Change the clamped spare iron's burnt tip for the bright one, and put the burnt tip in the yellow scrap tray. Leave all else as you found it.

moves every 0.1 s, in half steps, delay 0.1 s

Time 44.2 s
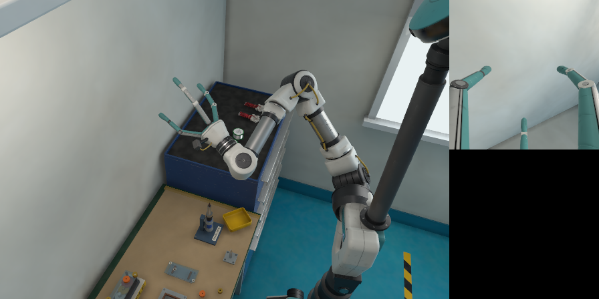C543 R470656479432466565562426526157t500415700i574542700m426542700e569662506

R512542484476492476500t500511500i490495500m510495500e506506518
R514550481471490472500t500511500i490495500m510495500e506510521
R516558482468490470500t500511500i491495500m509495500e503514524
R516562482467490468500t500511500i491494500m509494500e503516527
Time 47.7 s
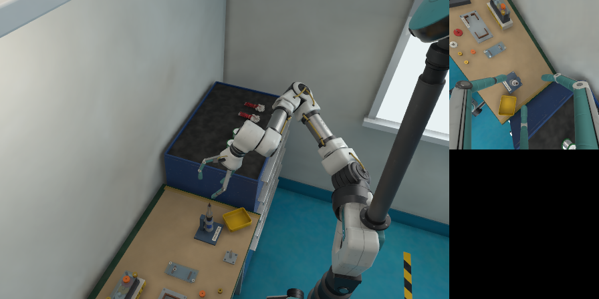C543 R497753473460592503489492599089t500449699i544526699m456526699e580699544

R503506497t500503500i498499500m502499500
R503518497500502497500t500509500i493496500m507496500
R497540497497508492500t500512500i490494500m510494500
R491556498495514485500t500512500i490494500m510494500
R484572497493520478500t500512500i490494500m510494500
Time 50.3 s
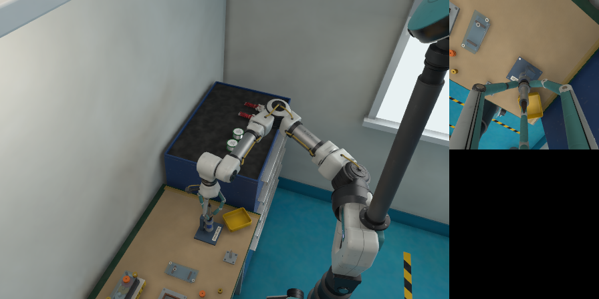C543 R494799473501600500528500596026t500480699i517510700m483509700e561714535

Rt500501500i498499499m502499499
Rt500510496i485492494m515492494
Rt500521492i472484487m528484487
Rt500529488i463479481m536479481
R501498498500500503500
Rt500527489i463481482
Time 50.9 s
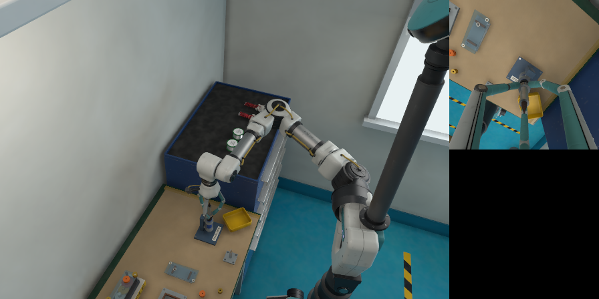C543 R494799473500600500528500596020t500484698i515508699m486509699e561714535

Rm534478482
hold
R501496498500498500500
R501496498500490500500
R501496498500480500500e502498501
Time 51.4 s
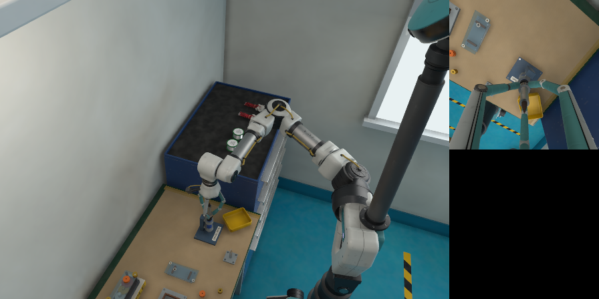C543 R494799473500600500527500596020t500484698i515508699m486509699e561715536

R501496498500474500500
R501496498500474500500
R501496498500480500500
R504496498500484500500
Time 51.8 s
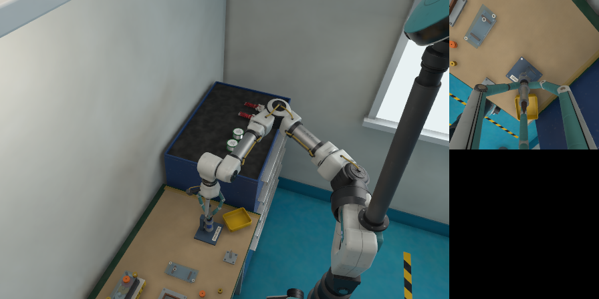C543 R494799473500600500513500599020t500484698i513509699m484507699e561714536

R504498498500488500500i467478482m537482482
R504498498500488500500
R504496498500490500500
R504496498500492500500i468476482m538484482
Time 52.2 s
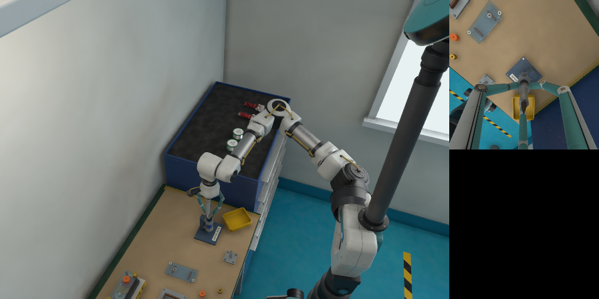C543 R494799473500600500505500600020t500484698i512510699m484506699e561715536

R504496498500494500500
R504496498500494500500
R503498497500492500500i469475482m539485482
R503498497500492500500
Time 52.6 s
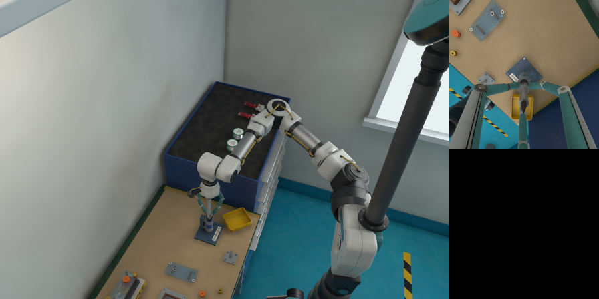C543 R494799473500600500501500600019t500484698i512510699m484506699e561715536

R504496498500492500500i470474482m539486482
R504496498502492501500
R504496498502492501500i471472482m540487482
R504496498500490500500
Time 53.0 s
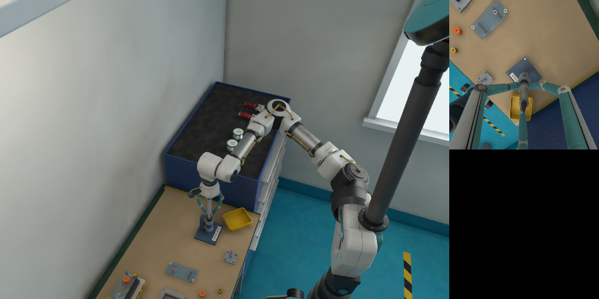C543 R494799473499600500497500600019t500484698i512510699m484505699e561715536

R504496498500490500500i471471482m541488482
R503498497500490500500
R503498497501488498500i471470482m541490482
R503496497501488498500
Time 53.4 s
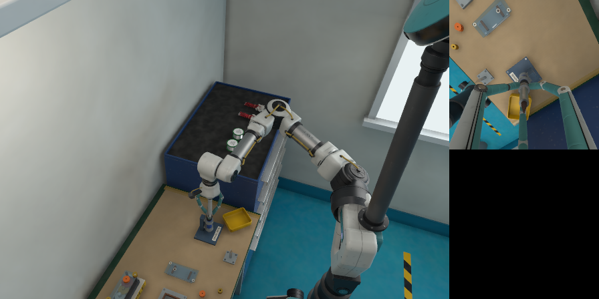C543 R494799473499600500492500600019t500484698i512511699m484505699e561715536

R503496500500486500500i472469482
R503496500500486500500
R504498498500482500500t499526490i472468482m542491482e504498501
R503498497500478500500
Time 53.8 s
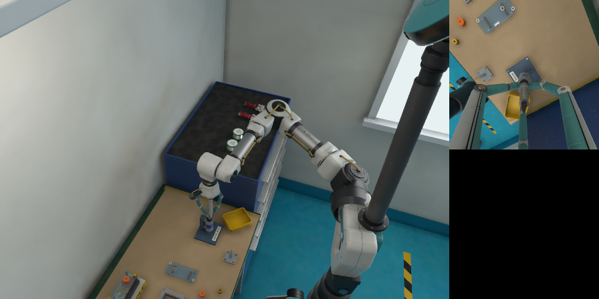C543 R494799473500600500485500599019t500484698i513510699m485506699e561715536

R503496497500468500500
R501498498500464500500t499520493i477477487m531492487
R497498497500468500500t500506498i487497496m506493497
R494496498500480503500t500498500i495514501m489494502
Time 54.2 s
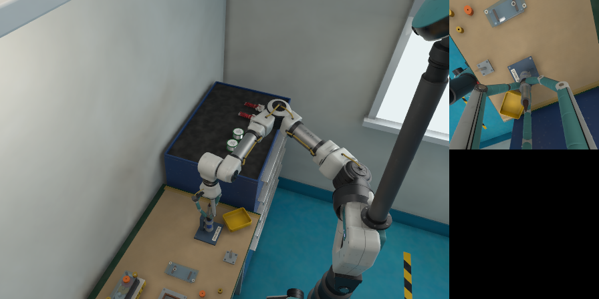C543 R495799473501600500467500595022t500485698i518492697m501517696e561715536

Rt500497501i497516502m487494503
Rt500498500i498511501m493496501
Rt500498500i500506500m495497500
Rt500496500i501505500m494497500
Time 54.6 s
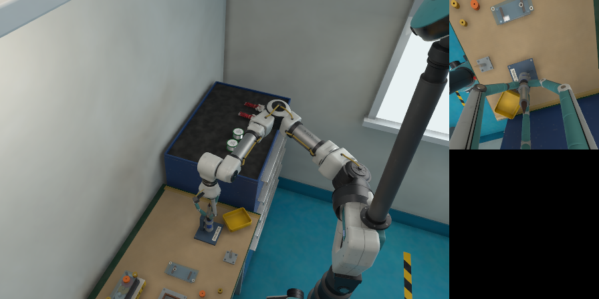C543 R494799473499600500462500592025t500481699i517508700m486513699e561715536

Ri502504500m495497500
Rt500498500i503502500m496500500
hold
Rt500501501i498497500m503500500
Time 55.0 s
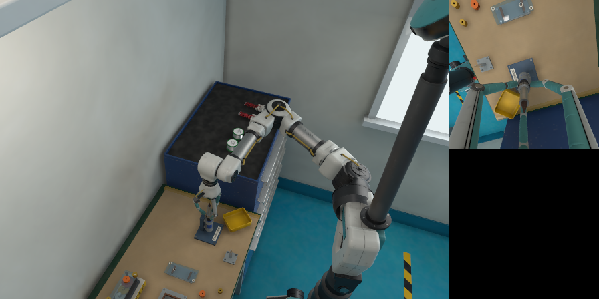C543 R494799473499600500462500592033t500478699i520513700m479510699e561715536

Rt500503501i496497500m505499500
Ri496497500
Rt500505500i496497500m504498500
Rt500505500i496497500m504498500
Rt500501500i500499500m500499500
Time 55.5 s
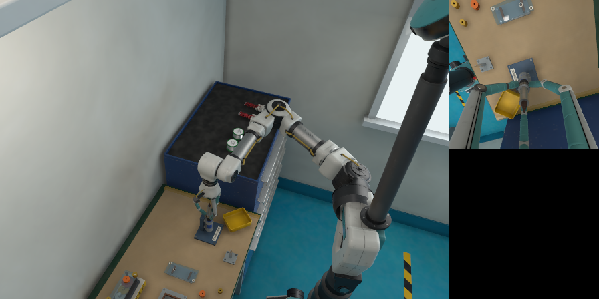C543 R494799473499600500462500592023t500482700i516509700m484509700e561715536

Rt500507498i491495497m509495497
Rt500514495i482489492m518490493
Rt500520492i475485488m525486489
Rt500519493i476486489
R501496498500498500500
R501496498t500514495i480488492m520489492
R501496498500496500500t500511496i484490493m516491493
R501496498500486500500
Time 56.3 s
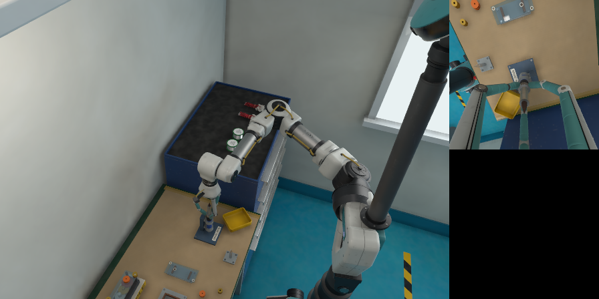C543 R494799473500600500461500592020t500483699i514509699m486508699e561715536

R503496497500476500500t500512496
R503496497500470500500i484490494m517492494
R503496497500468500500
R503496497500466500500
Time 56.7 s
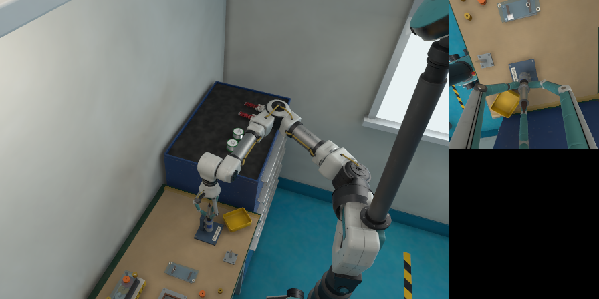C543 R494799473500600500449500586021t500483699i514509699m486508699e561716536

R503496497500468500500
R501496498500478500500
hold
hold
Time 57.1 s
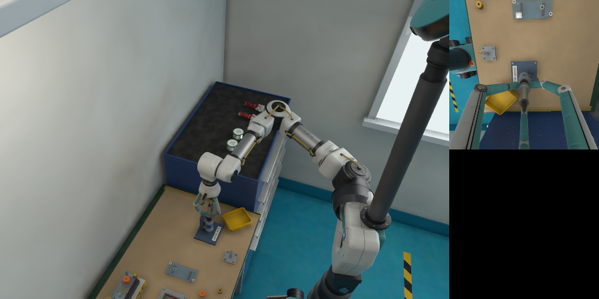C543 R494799473500600500435500576021t500483699i515509699m486508699e561717536

hold
R503496497500456500500e500498500
R503496497500410500500t500510497i486491495m515493495
R503496497500376500500t500509497i487491495m514494495
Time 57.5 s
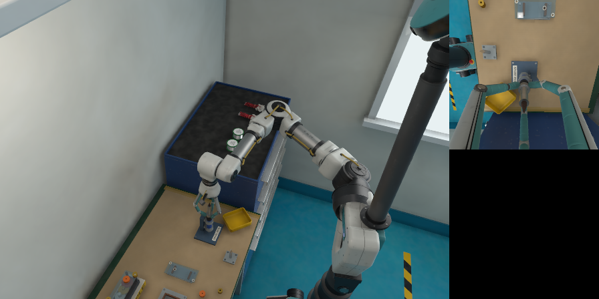C543 R494799473500600499426500567021t500483699i515509699m486508699e561716536

R503496497500370500500t500508498m513494496e500504500
R503496497500368500500i488492496
R503496497500366500500m512494496
R503498497500366500500i489492496
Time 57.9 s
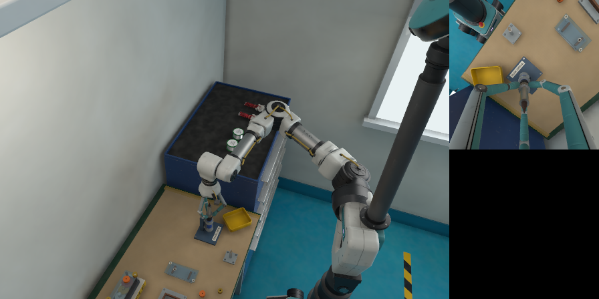C543 R494799473500600500400500496021t500483699i515509699m485509699e561717536

R501496498500366500500t500507498e500510503
R501496498500366500500
R503496497500366500500e500502500
R503496497500366500500
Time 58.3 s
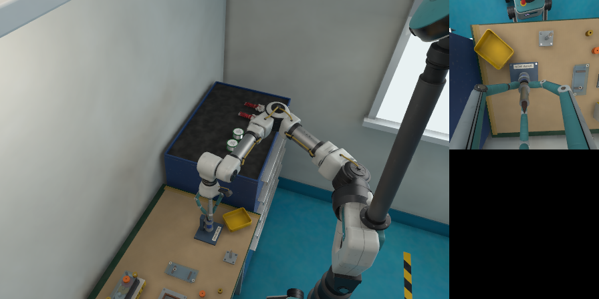C543 R494799473500600500434500425021t500483699i515509699m485509699e561719536

R503496497500368500500
R503498497500368500500
R501496498500366500500t500508498i488492495m514494495e502508504
R501496498500366500500t500507498i490493496m512495496
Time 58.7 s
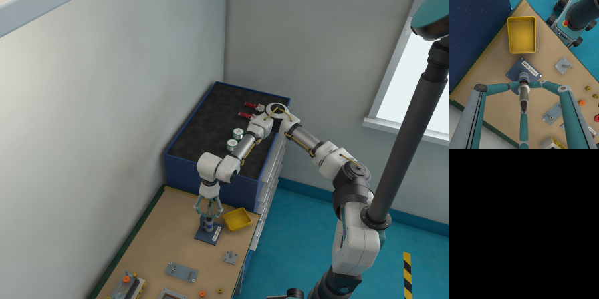C543 R494799473501600500507500400021t500483699i515509699m485508699e561720536

R503496497500366500500e500500500
R503496497500368500500
R503496497499366502500
R501498498499366502500
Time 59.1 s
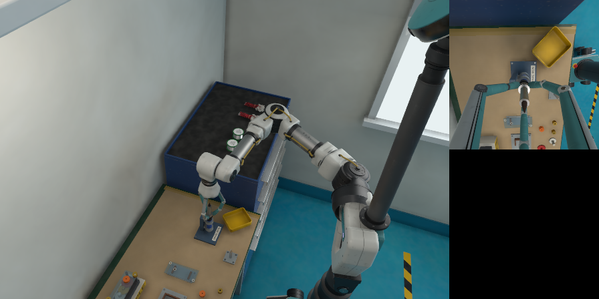C543 R494799473501600500577500436021t500482699i515509699m485508699e560721536

R501496498500366500500e503508505
R501496498502366501500
R501496498502366501500e500500500
R501496498500368500500
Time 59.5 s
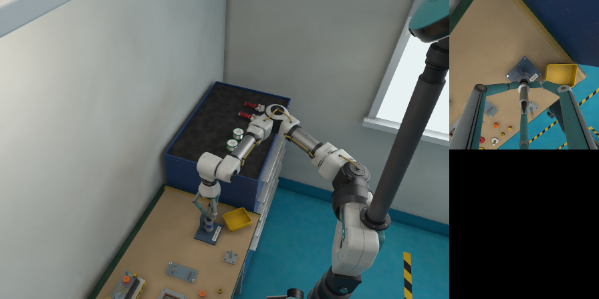C543 R494799473500600500599500511021t500482699i515509699m485508699e560722537

R501496498500374500500
R501498498500412500500
R501496498500454500500
hold
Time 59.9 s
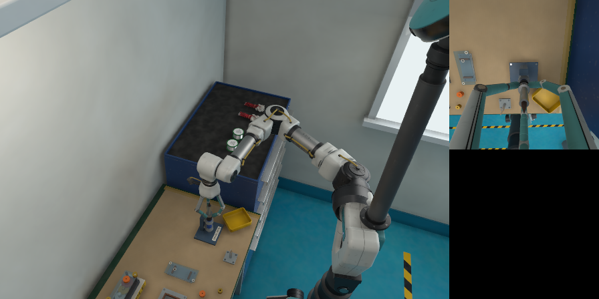C543 R494799473500600500572500570021t500482699i515509699m485508699e560723537

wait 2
Rt500506499i493495498m509497497
R501496498500502500500t500502499i497498499m503499499
Rt500499500i501500500m499500500
R501498498500510500500t500499500i501501500m499501500
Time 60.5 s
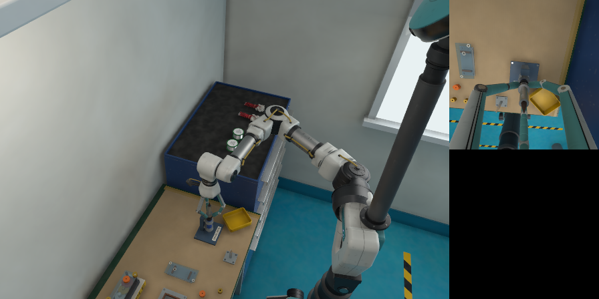C543 R494798473500600500570500571023t500482699i515509700m484509699e560723537

R503498497500546500500t500498500i502501500m499501500e502496501
R503498497500586500500t500498500i502501500m498501500
R501498496502614501500t500497500i502501500m498501500
R501498498502626501500t500499500i503501500m497501500e503498503
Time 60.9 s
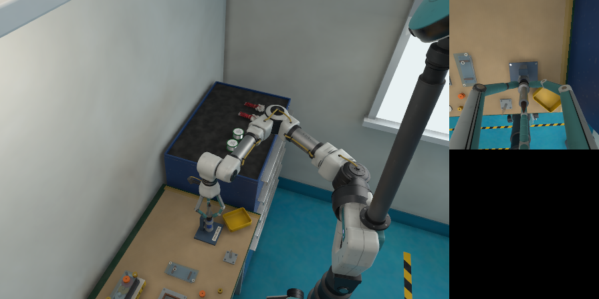C543 R494798473500600500589500546028t500479699i517510700m482510700e561722537

R503498497502628501500t500499500i502501500m498501500
R503496497500630500500m499501500e503494503
R503498497500628500500
R500498497500628500500e500490497
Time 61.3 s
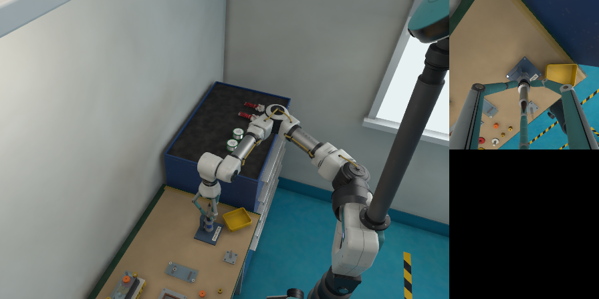C543 R495798473500600500596500471032t500478699i519511700m480511700e561721537

R500498497500628500500
R503496497500630500500
R503500497500630500500
R501498498500630500500e502496501
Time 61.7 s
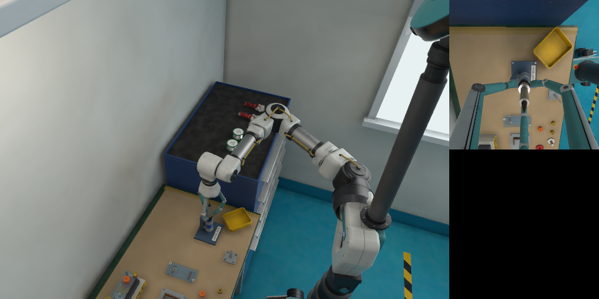C543 R495798473500600500549500413032t500478699i519511700m480511700e561720537

R501496498500628500500
R501496498500628500500
R503498497501628498500e503496503
R501498498500630500500
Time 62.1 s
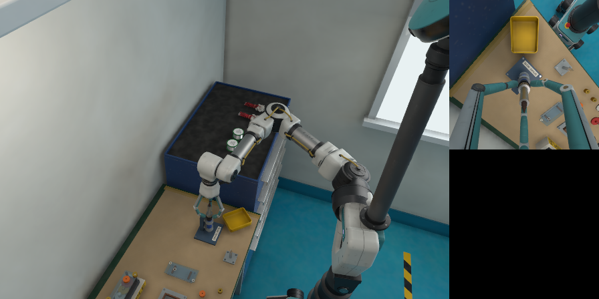C543 R494798473500600500474500404032t500478699i519511700m480511700e561719537

R503498497500630500500e500488497
R501496498500630500500
R503496497500628500500
R503498497500628500500
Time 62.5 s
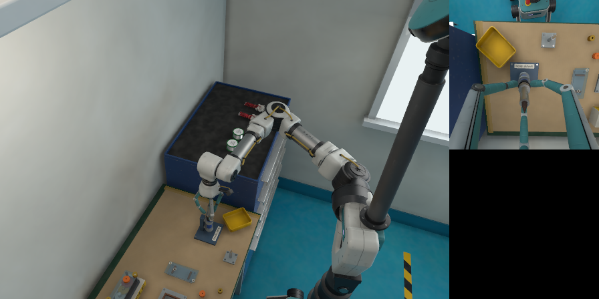C543 R494798473500600500413500450032t500478699i519511700m480511700e561718536

R500498497500628500500e503498503
R501498498500630500500
R501498498500630500500e500488497
R503498497500628500500t500502500i497499500m503499500
